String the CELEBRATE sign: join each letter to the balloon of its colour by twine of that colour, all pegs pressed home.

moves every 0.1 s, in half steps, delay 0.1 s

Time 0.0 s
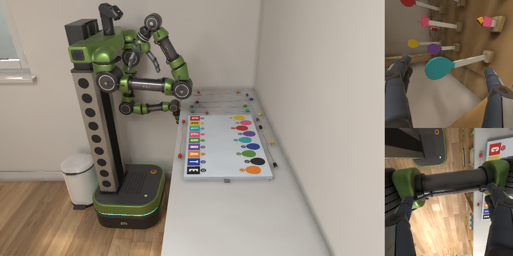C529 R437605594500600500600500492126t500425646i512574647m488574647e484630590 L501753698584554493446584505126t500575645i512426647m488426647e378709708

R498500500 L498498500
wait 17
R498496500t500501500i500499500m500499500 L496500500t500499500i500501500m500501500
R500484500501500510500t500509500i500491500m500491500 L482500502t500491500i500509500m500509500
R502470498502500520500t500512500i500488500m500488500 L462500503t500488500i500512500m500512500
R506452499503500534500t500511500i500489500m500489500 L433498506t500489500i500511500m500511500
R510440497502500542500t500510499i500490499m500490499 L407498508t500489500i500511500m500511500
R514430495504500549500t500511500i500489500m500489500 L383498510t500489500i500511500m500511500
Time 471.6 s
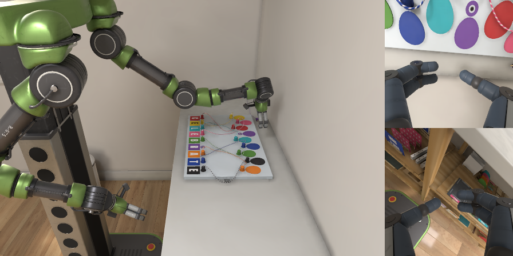C529 R447705454575564518555455429025t500479630i512521631m488521630e342617423 L583667560511599500504500600034t500526630i512475631m488475631e490616545

B508561500
R498500498 B507557500
B506551500
B506545500
B505538500
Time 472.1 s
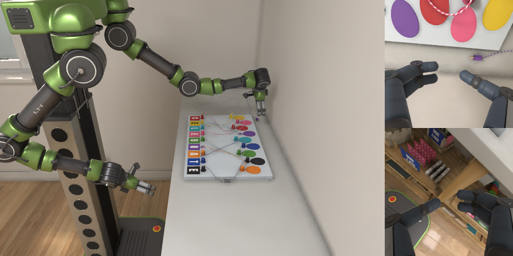C529 R452705484575564518555455429025t500479630i512521631m488521630e346617451 L587667590511599500504500600034t500526630i512475631m488475631e495616573

B504532500
B503525500
B503518499
B502510500
hold
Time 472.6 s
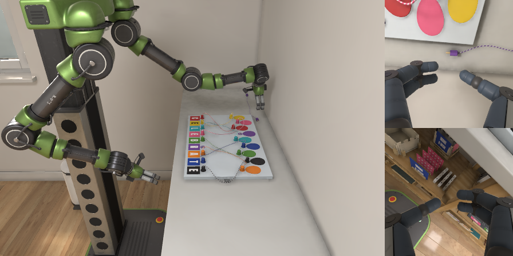C529 R454705498575564518555455429025t500479630i512521631m488521630e348617463 L590667603511599500504500600034t500526630i512475631m488475631e497616585

hold
hold
hold
hold
hold
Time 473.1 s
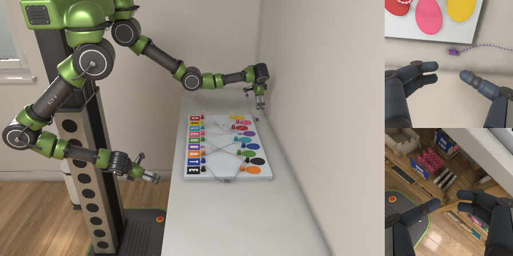C529 R454705497575564518555456429025t500479630i512521631m488521630e348617463 L589667603511599500504500600034t500526630i512475631m488475631e497616585

hold
hold
hold
L498528504500498500500
L497558510500494500500
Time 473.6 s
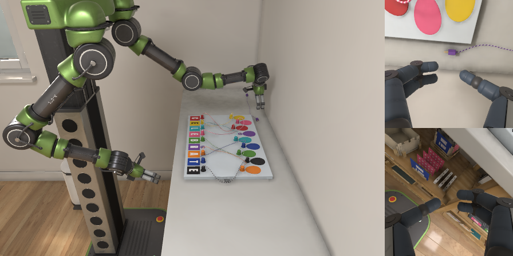C529 R454705498575564518555455429025t500479630i512521631m488521630e349617463 L590667603511599500504500600034t500526630i512475631m488475631e497616585

L497586514500492500500
L497594514500492500500
L499586510
L500572504
L500552502
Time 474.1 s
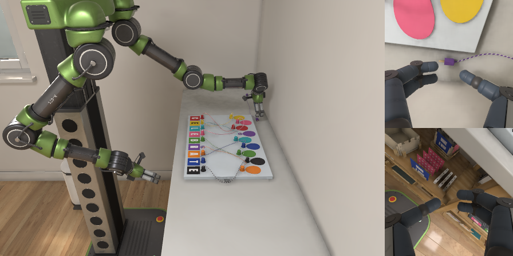C529 R454705498575564518555455429025t500479630i512521631m488521630e349617463 L590683605510599500499500600034t500526630i512475631m488475631e499613586

L500536500
L500522500
L500514500
L500508500
hold
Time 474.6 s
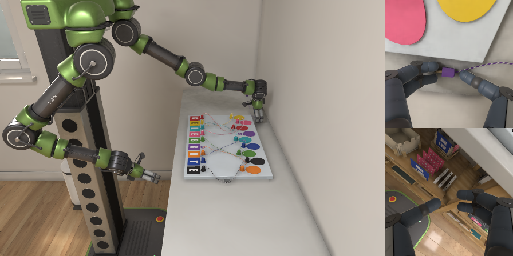C529 R454705498575564518555455429025t500479630i512521631m488521630e349617462 L590689606510599500499500600034t500526629i512475631m488475631e501610586

hold
Lt500501500
hold
hold
Lt500496501i500505500m500505500
hold
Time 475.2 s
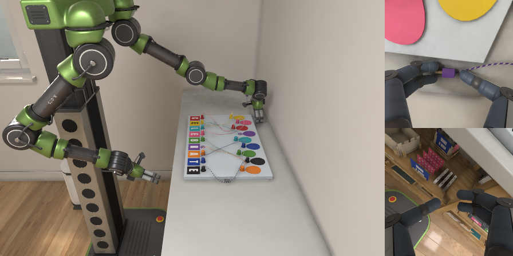C529 R454705498575564518555455429025t500479630i512521631m488521630e349617462 L590690606510599501499500600034t500526629i512475630m488475631e502610586

Lt500496500i500505500m500505500
Lt500495500i500505500m500505500
Lt500495500i500505500m500505500
Li500505500m500505500
Lt500495500i500505500m500499500
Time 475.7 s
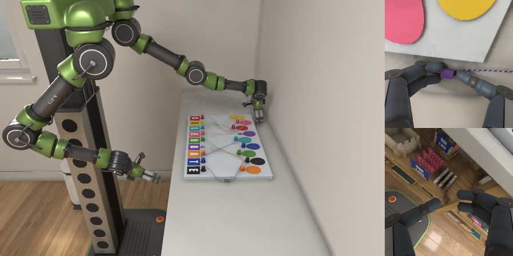C529 R454705498575564518555455429025t500479630i512521631m488521630e349617462 L590689606511599501499499600020t500519629i512483631m488482631e502609586

Lt500500501i500505500m500499500
Lt500498499i500501499m500502499
Lt500496498i500503498m500505498
L496498500m500505498
L496488500
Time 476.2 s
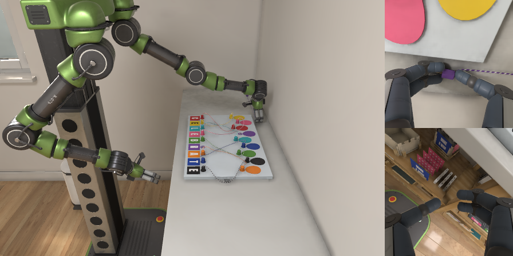C529 R454705498575564518555455429025t500479630i512521631m488521630e349617462 L590689606510599501499500600017t500518629i512485630m488483630e502610586

L496466500t500496498
L492436499t500498499i500501500m500502500
L478426502t500498499
L453444506500502500500
L433470508i500502499m500503499
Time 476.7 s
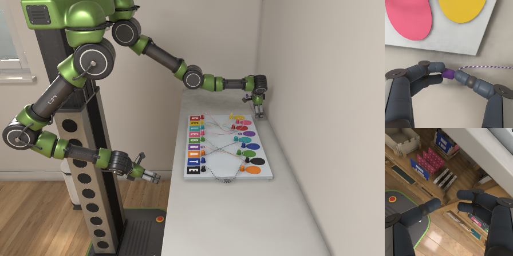C529 R454705498575564518555456429025t500479630i512521631m488521630e349617462 L588680606511599500499500600015t500517629i512486631m488484631e496617586

L421490511500504500500t500497499
L417496513500504500500i500503499m500504499
L417498513500506500500
L429506512t500497499
L453522508t500497499i500502499
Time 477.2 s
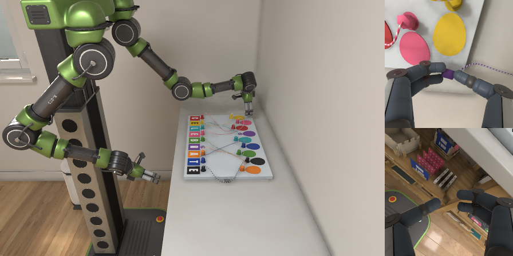C529 R454705498575564518555455429025t500479630i512521631m488521630e349617462 L573679608511599500502500600014t500516628i512487630m488484631e480632587

L476532504
L492532501t500498499i500501499
L498522500
L498512500
hold
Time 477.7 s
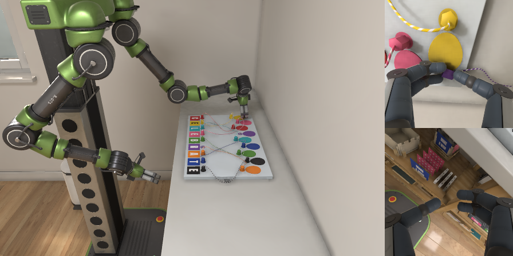C529 R454705498575564518555456429025t500479630i512521631m488521630e349617462 L570684608511599500503500600013t500516628i512487630m488484631e478634587

hold
Lm500503499
Lt500499500i500501500m500501500
Lt500501500i500499500m500499500
Lt500502500i500498500m500498500
Lt500504500i500496500m500496500
Lt500505500i500495500m500495500
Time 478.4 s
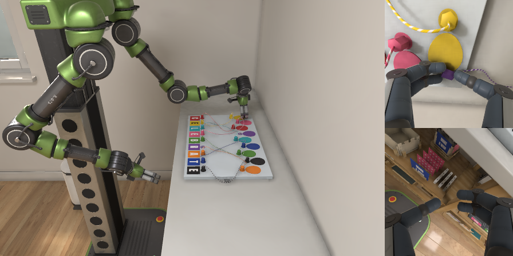C529 R454705498575564518555455429025t500479630i512521631m488521630e349617462 L570684608511599500503500600017t500518628i512486630m488482631e477634587

Lt500506501i500490501m500494500
Lt500504501i500493501m500497500
hold
L498498500
L498496500
L498488500
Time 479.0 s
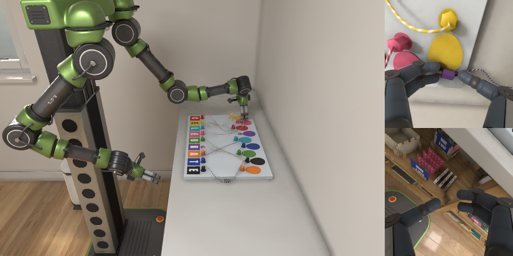C529 R454705498575564518555455429025t500479630i512521631m488521630e349617462 L570684608511599500503500600029t500523629i512478631m488477631e477634587

L498476500
L498472500496492498500
L498474500495482493500
L498478500491470487500
L498484500491460483500
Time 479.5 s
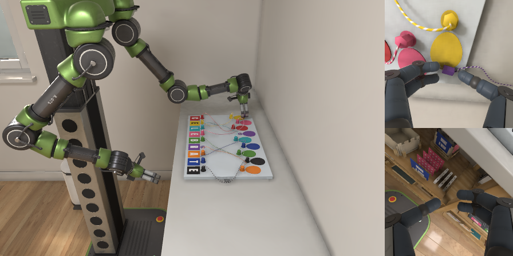C529 R454705498575564518555455429025t500479630i512521631m488521630e349617462 L570681608513599499498501600029t500523629i512478631m488477631e478634588

L496490502490456481500
L494494501492454479500
L494496501492454479500
L494496499492454477500
L496494500492454477500
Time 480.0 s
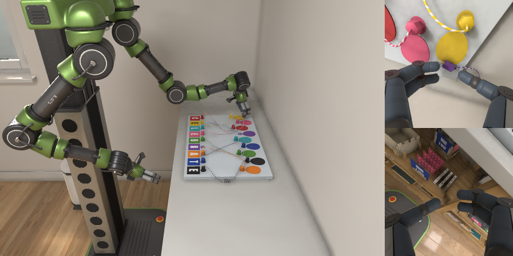C529 R454705498575564518555455429025t500479630i512521631m488521630e349617462 L570679608526597499470509595029t500523629i512478631m488477631e475636588

L494496499490454475500
L496496500490454475500
L496496500488454477500
L496494502486454477500
L496494502484454478500
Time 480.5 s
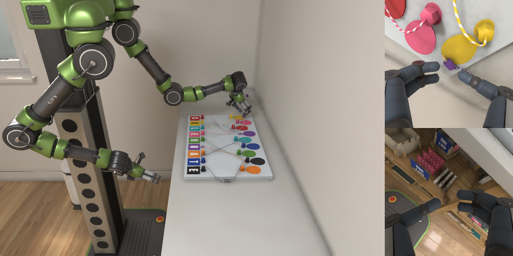C529 R454705498575564518555455429025t500479630i512521631m488521630e349617462 L570678608540592503447521582029t500523629i512478631m488477631e472638588

L498492504484454478500
L500488504484456478500
L502484504484456478500
L504480502482456478500
L506478501482456478500
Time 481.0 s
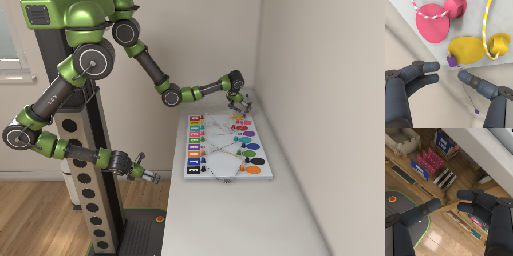C529 R454705498575564518555455429025t500478630i512521631m488521630e349617462 L570676609553585508428540557029t500523629i512478631m488477631e469639589

L508478497480456478500
L509480493480456478500
L507482489478456480500
L505486484478456480500
L501492484476458482500
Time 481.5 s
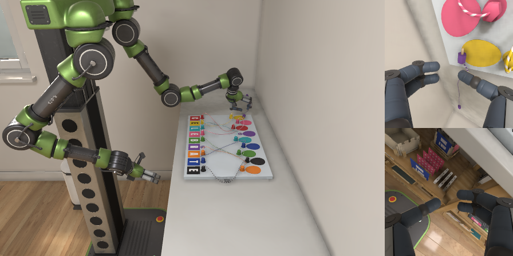C529 R454705498575564518555455429025t500479630i512521631m488521630e349617462 L572673608561578514422556527029t500523629i512478631m488477631e468640589

L499498486473458486500
L495502490473458488500
L493506493471458489500
L490508499468458493500
L488510505466460495500
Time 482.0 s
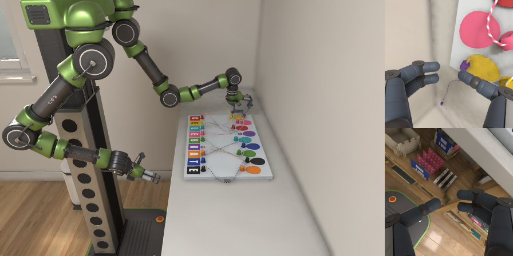C529 R454705498575564518555455429025t500479630i512521631m488521630e349617462 L572673606564575519425565494029t500523629i512478631m488477631e467641589

L487508511464460497500
L487508515462462497500
L486506517464466499500
L489504513474476500500
L493502507484486501500
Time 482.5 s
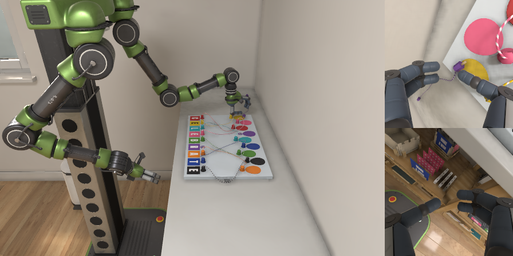C529 R454705498575564518555455429025t500479630i512521631m488521630e349617462 L570674608561578517431562463029t500523629i512478631m488477631e466641592

hold
hold
hold
hold
L496498504488490499500
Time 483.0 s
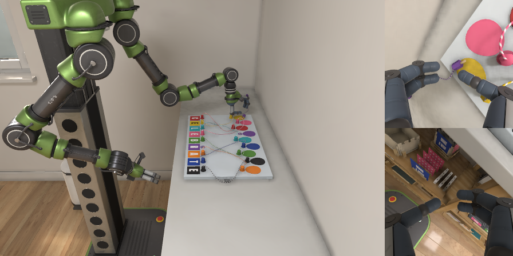C529 R454705498575564518555455429025t500479630i512521631m488521630e349617462 L570675609559579516434559454029t500523629i512478631m488477631e466641593

L493498505478478500500
L493496505468468501500
L496496504466464503500
L500494500465462505500
L502496498467460505500
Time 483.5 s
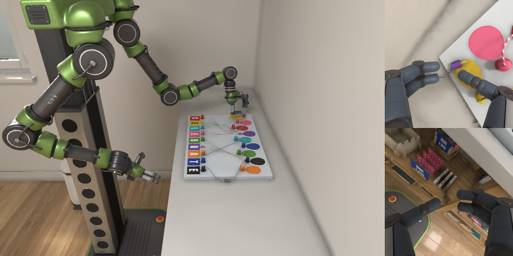C529 R454705498575564518555455429025t500479630i512521631m488521630e349617462 L569675609556582512444548433029t500523629i512478631m488477631e466640595

L502498496469458505500
L503500494471456506500
L502500496475454506500
L502500496477452508500
L500498496479452508500
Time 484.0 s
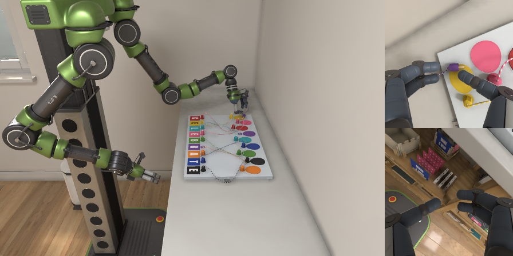C529 R454705498575564518555455429025t500479630i512521631m488521630e349617462 L570675609549586512466531411029t500523629i512478631m488477631e467640597

L500498496481452508500
L500496498483452509500
L500494498483452509500
L500494500485450509500
L500494498485450509500
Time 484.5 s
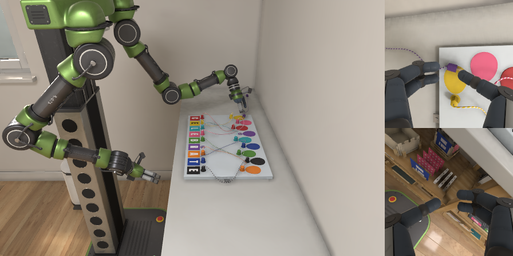C529 R454705498575564518555455429025t500479630i512521631m488521630e349617462 L570674609539591516495519402029t500523629i512478631m488477631e468640596

L500494500485450511500
L500492500485450511500
L500492500485452511500
L500492498485452509500
L500492500485452509500
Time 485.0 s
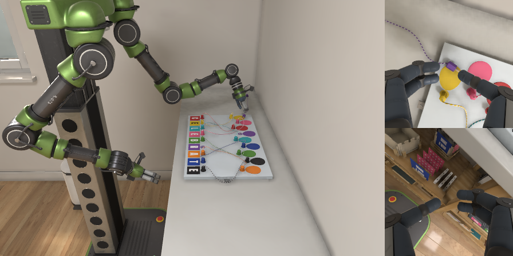C529 R454705498575564518555455429025t500479630i512521631m488521630e349617462 L570674609527595517524511404029t500523629i512478631m488477631e469639596

L500492500485450509500
L500492500485450511500
L500494500485450511500
L500494500485450509500
L500494500485450509500
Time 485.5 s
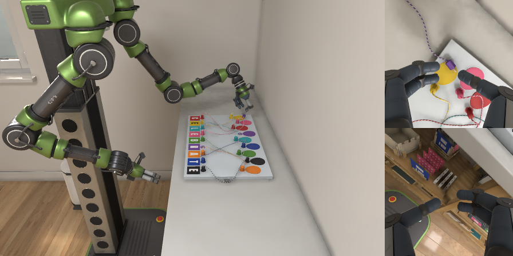C529 R454705498575564518555455429025t500479630i512521631m488521630e349617462 L570673609514598514557504418029t500523629i512478631m488477631e471638596

L500492500485450509500
L500492502485452509500
L498492502485452509500
L500494502483452509500
L500494502483450509500
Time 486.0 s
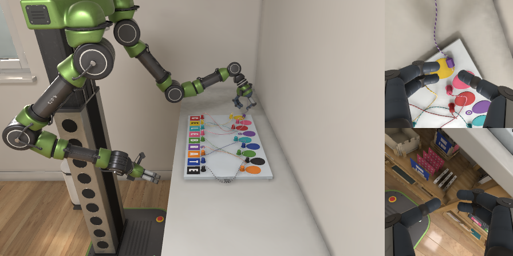C529 R454705498575564518555455429025t500479630i512521631m488521630e349617462 L570672609505600508579501438029t500523629i512478631m488477631e472637596

L500494504485450509500
L498494504485454507500
L498494504487458507500
L498496502490466505500
L500496502492474503500
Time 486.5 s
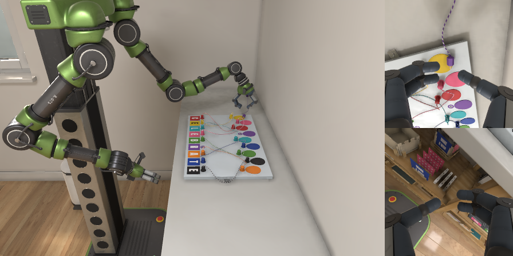C529 R454705498575564518555455429025t500479630i512521631m488521630e349617462 L570671609499600498594501466029t500523629i512478631m488477631e473637597

L500498500496484502500
hold
hold
hold
hold
L498504500500514500500
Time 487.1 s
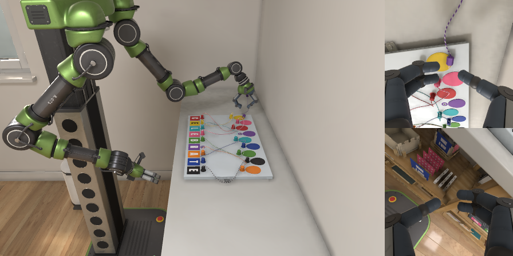C529 R454705498575564518555455429025t500479630i512521631m488521630e349617462 L570671609498600495597501475029t500523629i512478631m488477631e473636597

L500510500500528500500
L504514500500540500500
L506518501500544500500
L504532500498534500500
L500546500
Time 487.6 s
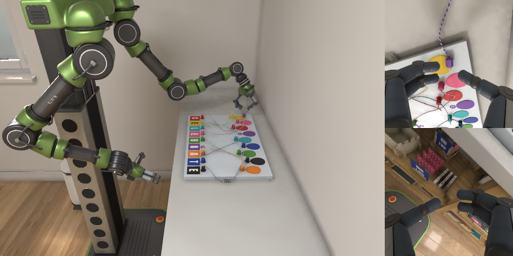C529 R454705498575564518555455429025t500479630i512521631m488521630e349617462 L571674609496600496589501454029t500523629i512478631m488477631e476634599

L498552500
L498548500500502500500
L498538498
L498530498
L498520498
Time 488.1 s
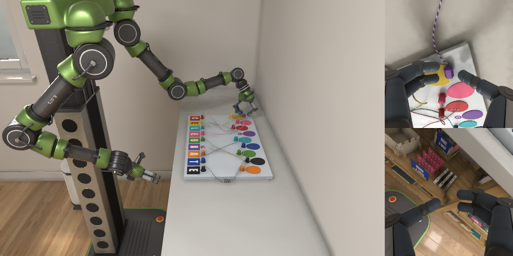C529 R454705498575564518555455429025t500479630i512521631m488521630e349617462 L571683609496600496587501451029t500523629i512478631m488477631e475635599

L498514500
hold
hold
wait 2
Lt500495501i500505500m500506500
hold
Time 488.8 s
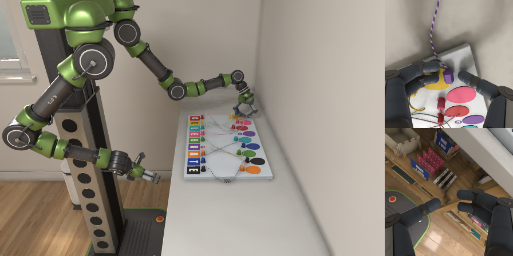C529 R454705498575564518555455429025t500479630i512521631m488521630e349617462 L571685609496600496587501451029t500523629i512478631m488477631e475635599

Lt500495500i500505500
Lt500495500i500505500m500506500
Lt500495500i500505500m500506500
Lt500495500i500505500m500506500
Lt500499500i500505500m500503500
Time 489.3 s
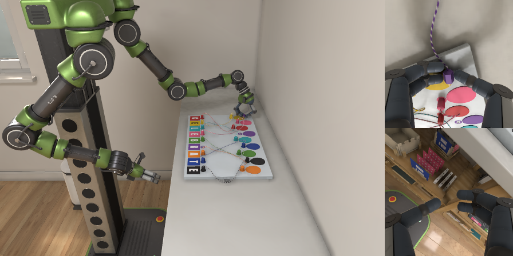C529 R454705498575564518555455429025t500479630i512521631m488521630e349617462 L571685609496600496587501451013t500515630i512485631m488486631e475635599

Li500505500m500500499
Li500505500
Li500506500
Li500506499
Li500506499
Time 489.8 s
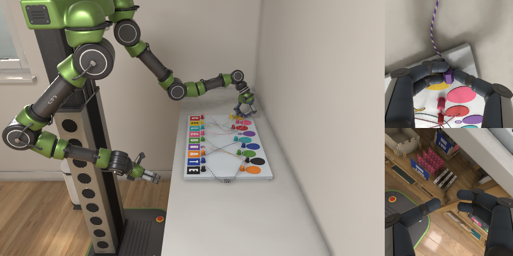C529 R454705498575564518555455429025t500479630i512521631m488521630e349617462 L571685609496600496587501451010t500516630i512491632m488485631e475635599

Li500506499
Li500506499
Li500506499
Lt500497498i500502498m500502499
Lt500494497i500503497m500504498
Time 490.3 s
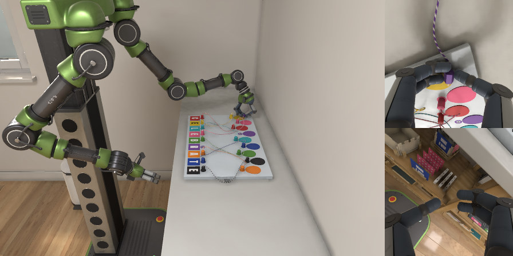C529 R454705498575564518555455429025t500479630i512521631m488521630e349617462 L571685609496600496587501451009t500516630i512495632m488485631e475635599

Li500503497
L498496500
L498488500
L498470504500502498500
L499446510499504494500
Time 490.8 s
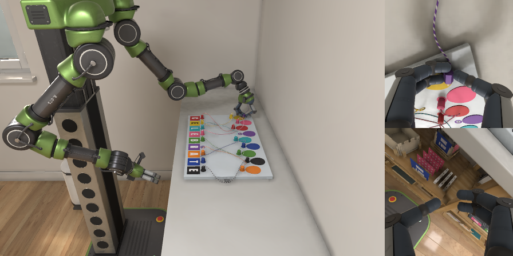C529 R454705498575564518555455429025t500479630i512521631m488521630e349617462 L571684609496600496587501451007t500515629i512495631m488486630e475635599

L498416524499508490500
L496390540499510486500
L497376558500512482500
L498372574500512480500t500497499i500503498m500502499
L498376588500512480500
